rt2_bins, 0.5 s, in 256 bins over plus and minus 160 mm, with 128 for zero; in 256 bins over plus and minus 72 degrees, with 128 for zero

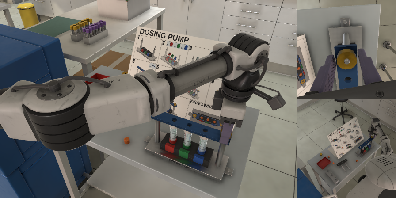R 634 -548 141, -2 0 -100, -98 -19 2, 37. Base. Camera 167 -597 579, 68 41 -61, 50 -86 -1

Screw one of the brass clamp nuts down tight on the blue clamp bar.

0 128 128 128 128 128 155 208 128 128 128
